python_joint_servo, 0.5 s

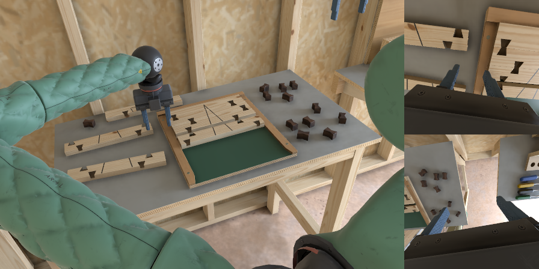R joints 134 64 -119 92 -72 101 -155, 743 -542 279, 0 0 -100, 0 -100 0, 110. L joints 108 40 -107 103 -78 81 47, 778 152 61, 0 0 -100, -23 -97 0, 55. Torso joints 525. Camera -42 360 641, 73 -32 -61, -44 -90 -6
right.servo_j([2.340, 1.116, -2.072, 1.603, -1.251, 1.757, -2.707])
right.gripper.move(0.110)
left.servo_j([1.888, 0.701, -1.876, 1.797, -1.360, 1.417, 0.814])
left.gripper.move(0.055)
torso.move(0.525)

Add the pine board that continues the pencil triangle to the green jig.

left.servo_j([1.853, 0.783, -1.848, 1.699, -1.390, 1.461, -0.179])
